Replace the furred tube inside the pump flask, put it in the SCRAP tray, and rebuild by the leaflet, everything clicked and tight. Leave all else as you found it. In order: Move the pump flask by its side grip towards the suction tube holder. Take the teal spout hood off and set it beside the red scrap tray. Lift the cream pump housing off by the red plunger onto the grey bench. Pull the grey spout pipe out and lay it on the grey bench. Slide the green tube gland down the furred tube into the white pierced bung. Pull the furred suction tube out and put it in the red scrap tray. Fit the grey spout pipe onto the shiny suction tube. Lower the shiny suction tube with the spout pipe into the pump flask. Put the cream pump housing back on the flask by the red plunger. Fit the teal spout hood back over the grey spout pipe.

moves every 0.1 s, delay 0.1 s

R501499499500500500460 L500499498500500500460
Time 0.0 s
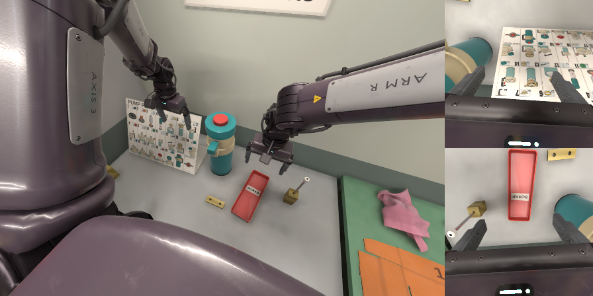C551 R537616325500600500409500540110e566501266 L453607371500600500409500541110e470495303

R501498500500502501460 L496498501501499502460
R502497503499504503460 L488497506502497504460
R503495507499507505500 L476495513503494508500e501505507
R503494511498510506500 L463493520504491513460e501508510
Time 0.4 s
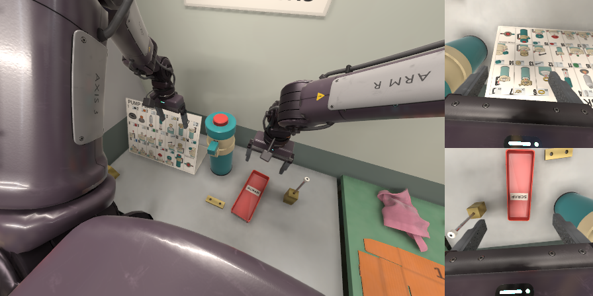C551 R537615327497600499410498544109e567501267 L450606373496600502407495538093e471496304

R504493514498512508460 L452490524505488517464e502510512
R504491516497514510460 L446487525506486519500e503513514
R505489517497516511466 L443483523507485520500e503515516
R505489519497517511500 L442480519507483520500e502516518
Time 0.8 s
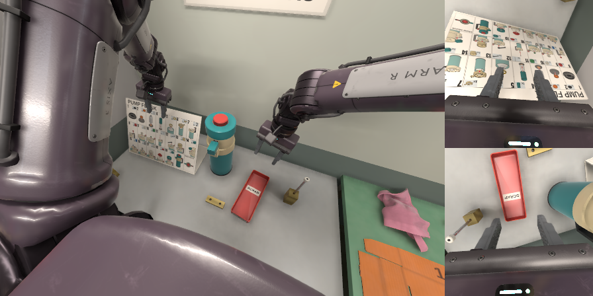C551 R539612334484599497422489561052e574505268 L428602384470595506407469519050e471499308

R504489520497517511500 L442476514507482521500e501518518
R502490520497517511500 L441473510507481522500e500520519
R501490520497517512500 L443471503507479522500e499521519
R499490520497517512500 L447469496507479522500e499522519
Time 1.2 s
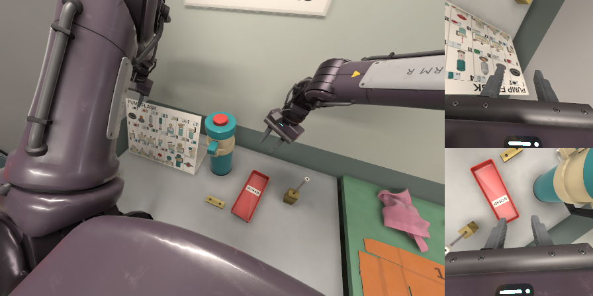C551 R540607343467594499443481580040e583511269 L402592390441581502420441489050e471506315

R498492520496517511500 L452468489507479522500e500523518
R497492520497517511500 L456467484507478523500e500527519
R494493520497518512500 L462468479507478523500e500529519
R491494521497518512500 L467469474506479523500e499531518
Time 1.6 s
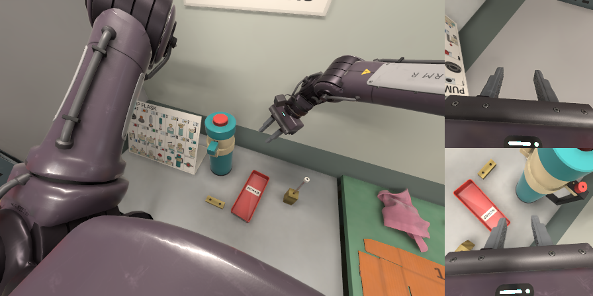C551 R539604353451587505470478593040e589519271 L381578386419558486451422460050e470514322

R489495521497517511500 L472469471505480524500e499534518
R488496520497517511500 L476471469504481525500e500538518
R486497520497517511500 L480471468503483526500e500541517
R486497521497517512500 L484471468501485527500e496545516
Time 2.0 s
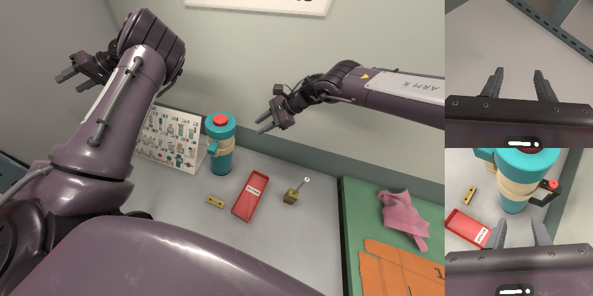C551 R534603362439578515499481598040e593529273 L369565374411528464496416446050e470527328

R486497521497518512500 L488470469498487529500e495550514
R486497521497518511500 L492468471494489529500e495553511
R486497520498517511500 L499465474490491529500
R486497519498516511500 L504462476487492528500
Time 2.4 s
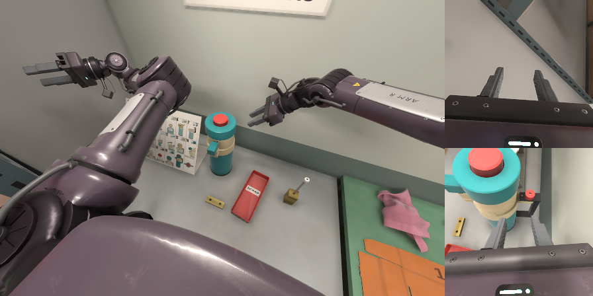C551 R527602373432568528528488595040e595538276 L364552361416488447541422452050e468545333

R489497517498514510500 L511461478486491526500
R490497515498512508500 L518461481486490524500
R492498512498511507500 L520467485487492519500e496544494
R494498508499508505500 L516477489491494513500e499533494
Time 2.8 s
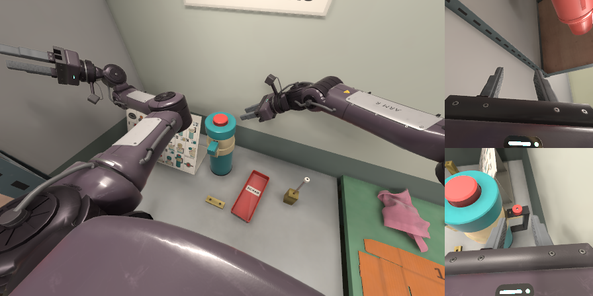C551 R522601381431560540548497588040e595545278 L370536354435448444573436475050e467565334

R497498504500505503500 L511486492495496507500e496520496
R499499501500502501500 L505493495498498503500
hold
R500499498
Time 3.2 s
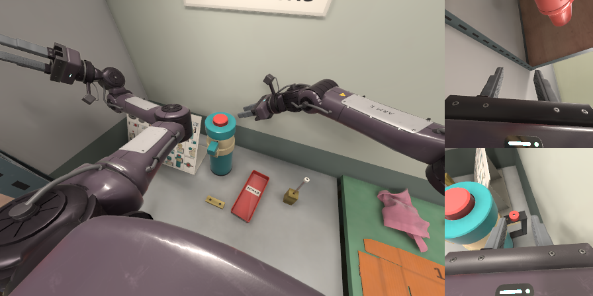C551 R521601383431557544554500584040e594548278 L374531352443439445579442483050e467573333

hold
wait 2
R501498497 L500498496
R501498496 L500498495
hold
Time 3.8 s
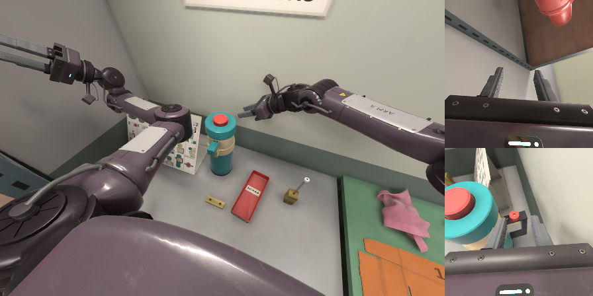C551 R521601383431557544554500584040e594548278 L373531352443439445579442483050e467572332

hold
hold
hold
R501503498e497507502 L501503497e498508500
R501511498e497514502 L501510497e498516500
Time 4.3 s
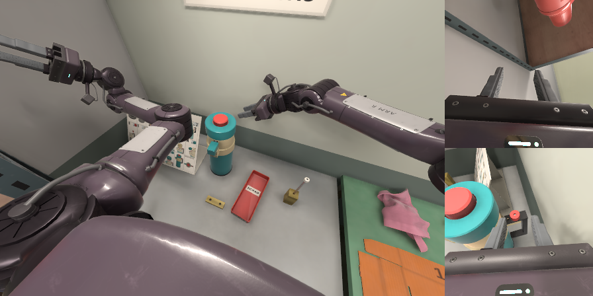C551 R521601382431557544554500584040e595548278 L373531351443439445579442483050e467572333

R501519498e497521502 L501518498e498523500
R500523499e496525503 L501523498e497528499
R500526499e496526503 L500526498e497529499
R500524498e497525502 L500524498e497527499
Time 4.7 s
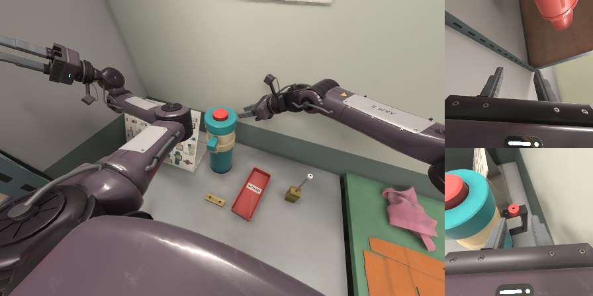C551 R521601383431558544554500584040e594548278 L373532351443439445579442483050e467572333

R500520498e497522502 L501519497e498524499
R501517498e497520502 L501517497e498523499
R501516498e497519502 L501516498e498522500
R501515498e497519502 L501514498e498521500
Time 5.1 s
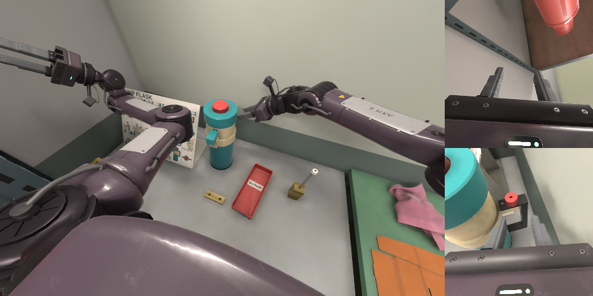C551 R521602383431557544554500584040e594549278 L373533351443439445579442483050e467573332

R500510498e497515502 L501509498e498516501
Le498510500
L500499497
hold
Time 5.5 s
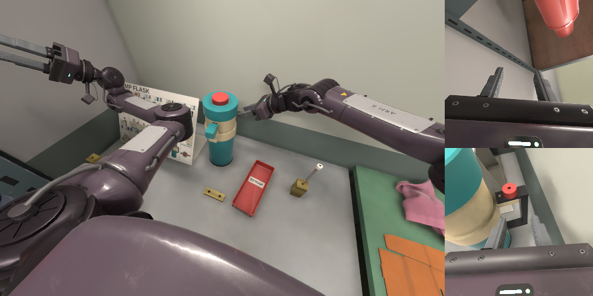C551 R521600382431558544554500584040e595548278 L374531351443439445579442483050e468572332

hold
hold
R496503503500499500496
R492507507500498500500
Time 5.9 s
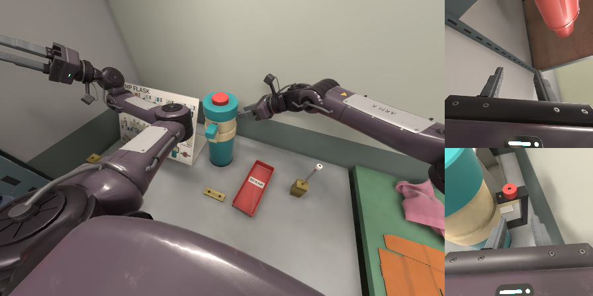C551 R521600382431557544554500584040e595548278 L374531351443439445579442483050e468572333

R489511511500496500500
R488513513500496500500
R487514512500496501500
R487512511500497501500
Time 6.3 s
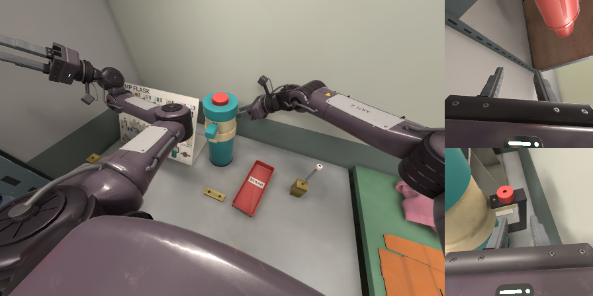C551 R516605388429558540549500587036e586551283 L373531351443439445579442483050e468572333

R488511508501498500500 L501498497
R489509506501498500500
R489509505500498500500
R489508504
